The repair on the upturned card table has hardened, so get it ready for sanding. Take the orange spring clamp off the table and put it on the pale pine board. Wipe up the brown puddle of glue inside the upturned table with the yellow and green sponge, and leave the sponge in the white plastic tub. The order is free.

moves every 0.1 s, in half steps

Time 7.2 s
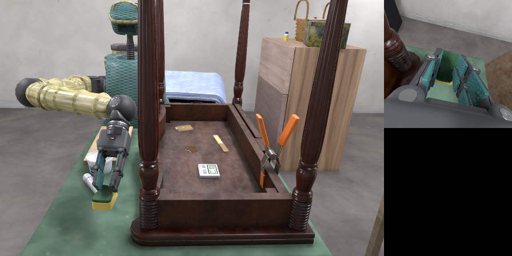C521 R445608432495564423400500506030e349580542

R526458593502492501500
R525458595502492501500
R527458595502492501500e478474510
R527458595503492499500
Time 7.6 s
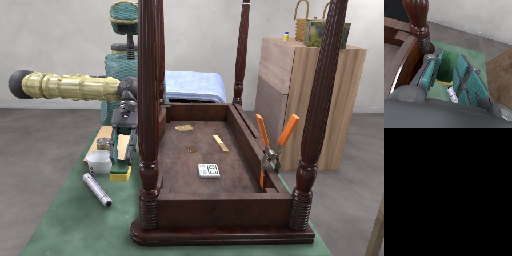C521 R452599453500564423400500499030e342573544

R528460594503492499500
R532468595502494501500
R538478595502494501500
R543488594
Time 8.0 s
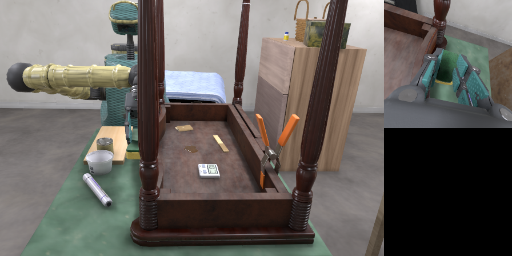C521 R459592474505564423400500494030e341567546

R544498595500496500500e521488501
R548504596e528492499
R549506594502498501500e534488499
R551504595502496501500e538486500
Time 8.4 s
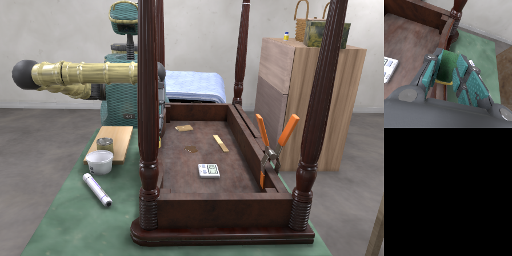C521 R470593494507564423400500492030e346564546

R550504597e542486501
R548506596502498501500
R551506595502496501500
R551506595
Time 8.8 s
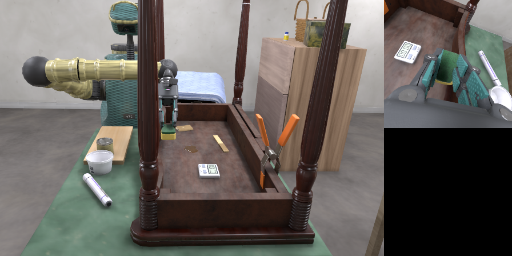C521 R481594515509564424401500489030e356561547

R549506594500498500500
R549508594500496500500
R546510591e562494504
R539522578
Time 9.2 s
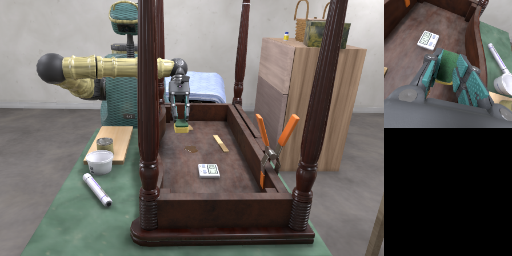C521 R492596535510564424401500487030e369558548

R532540561502498501500
R523558544
R514570528
R509574518
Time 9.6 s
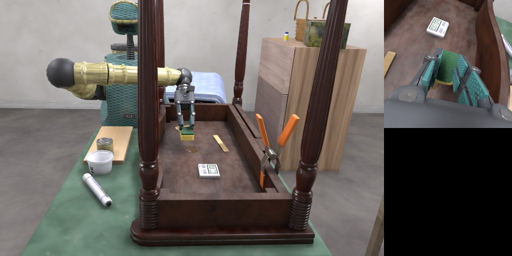C521 R497610544511564424401500486030e378561547

R506570513
R506558508
R504548508
R501532504
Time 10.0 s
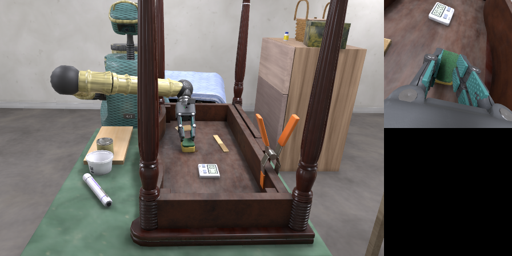C521 R498622546511564424401500486030e382568545

R499520502
R500510500
hold
hold
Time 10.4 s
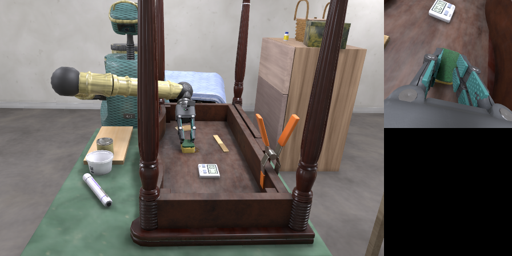C521 R498624546511564424401500486030e382569545

hold
hold
hold
R500500494
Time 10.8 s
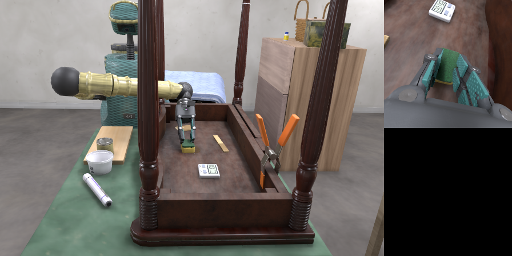C521 R498624546511564424401500486030e382569545

R502500473
R502502454e485512495
R502502450e483512494
R501500458e487508496
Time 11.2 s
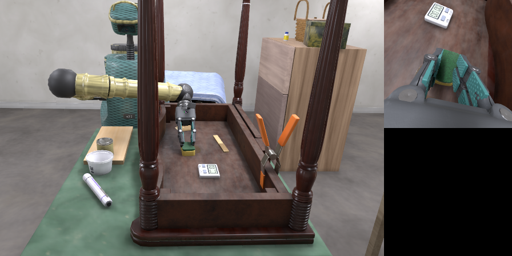C521 R498624537511565424401500486030e380570544

R497500491
R491502527
R489500559
R487500582
